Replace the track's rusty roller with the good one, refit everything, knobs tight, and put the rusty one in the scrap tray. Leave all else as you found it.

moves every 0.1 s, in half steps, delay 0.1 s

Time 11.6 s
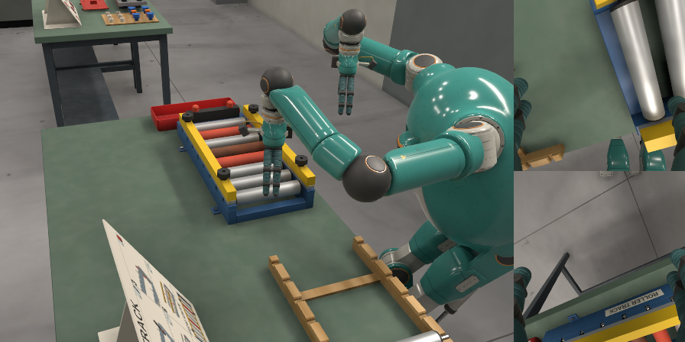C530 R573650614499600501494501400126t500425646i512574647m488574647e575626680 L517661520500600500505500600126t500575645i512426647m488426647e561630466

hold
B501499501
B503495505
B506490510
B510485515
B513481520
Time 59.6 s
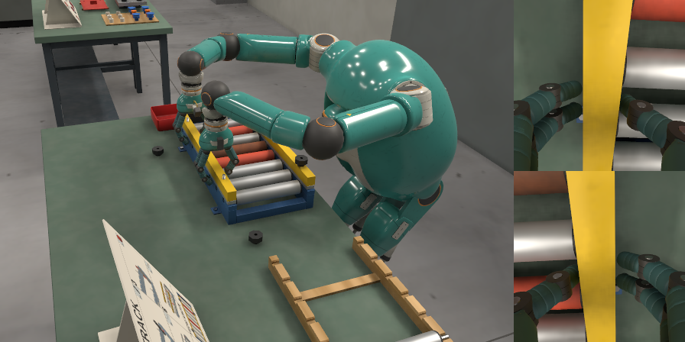C530 R460679604499600500407500464029t500477646i512523647m488523647e482631675 L481680547500600500593500536029t500523646i512477647m488477646e544630507

Rt500506500i500495500m500495500 Lt500495500i500505500m500505500
Rt500501500i500495500m500495500 Lt500495500i500505500m500505500
Ri500495500m500499500 Lt500500499i500505500m500505500
R500500500t500506498i500496499m500496499 Lt500495498i500503499m500503499
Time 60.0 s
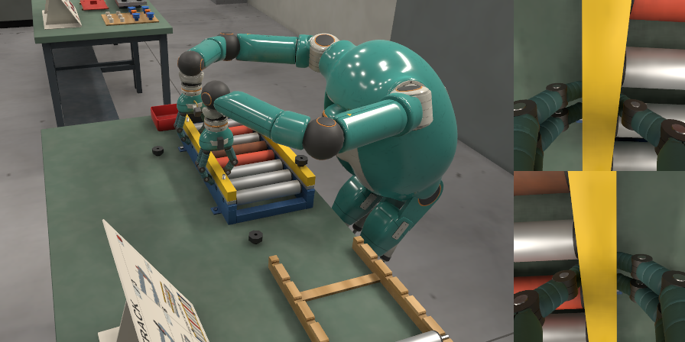C530 R460679604499600500407499464020t500481646i512517647m488518647e482631675 L481680547500600500593500536019t500519646i512483647m488483647e544630507

Rt500516493i500491496m500490496 Lt500486494i500509496m500509496
R500496500t500524489i500485493m500484493 L500498500t500477490i500515493m500515493
R500484500t500525488i500483492m500482492e500486500 L500484500t500476489i500517493m500517493
R500468500t500524489i500483493e500478496 L500468500
R500452500t500523489m500483493e501474497 L500452500
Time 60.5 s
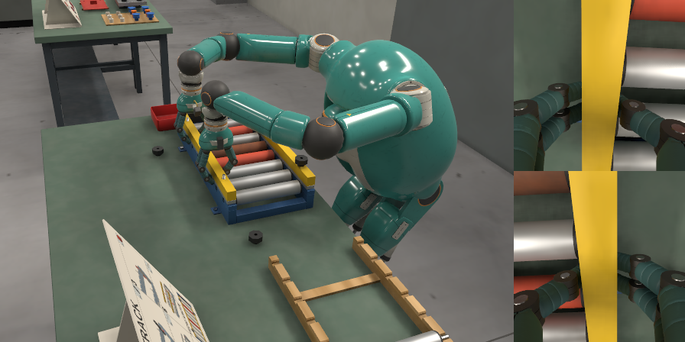C530 R460678604500600500407500464016t500483645i512517646m488517646e482630675 L481679547500600500593500536016t500517645i512483646m488483646e544629507

R499442498 L499442498
R499436498 L500436500
R503434501 L505434502
R527442512 L529442511e510466494
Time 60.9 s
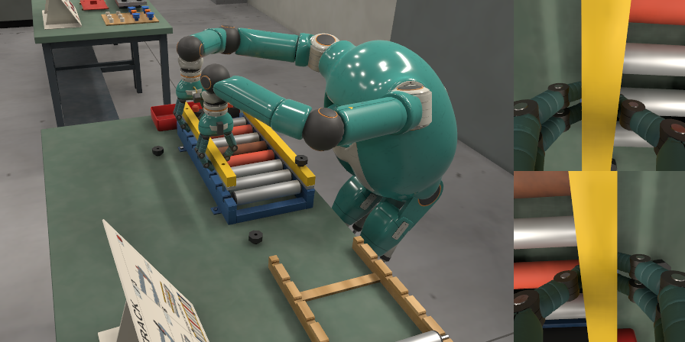C530 R460667604500600500407500464016t500484645i512517646m488517646e483625673 L481668547500600500593500536016t500517645i512483646m488483646e543624508

R557452523e510458534 L556454521e527462478
R579472531e512462546 L579474531e533460472
R591488536e512480550 L593490535e533476470
R595498538501500497500e510492547 L594498536e532490471
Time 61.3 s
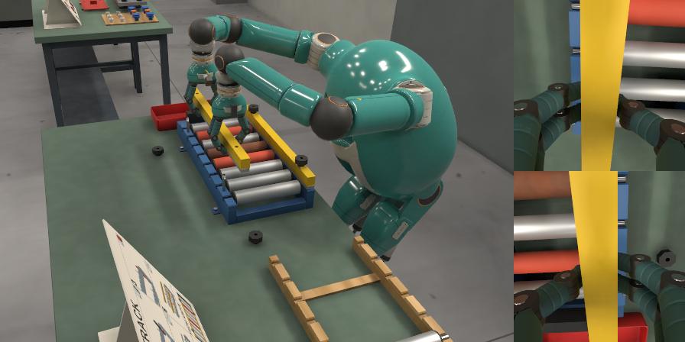C530 R471657608499600500407499464016t500484645i512517646m488517646e484617679 L492658551499600500593501536016t500516645i512483646m488483646e548616504

R593500539e510492542 L593500535e529494474
R593498539 L594498536e522488483
R595496538 L594496536
R592500537 L593500535
